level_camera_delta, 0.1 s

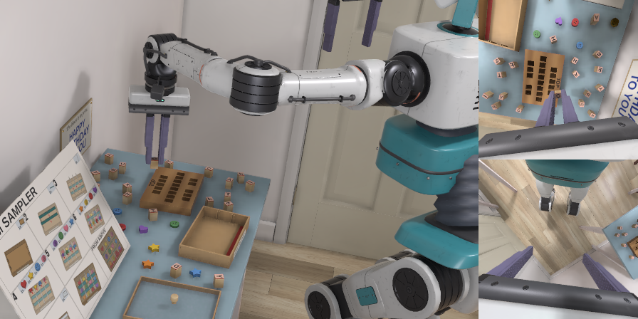R 340 522 1740, 0 100 0, -81 0 -59, 128. L -104 743 1428, 0 100 1, -99 0 -16, 16. Base. Camera 817, 5 45 89, 99 -12 0

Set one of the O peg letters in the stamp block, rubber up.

R500500500500500500500 L534501478500514499484 B500500500
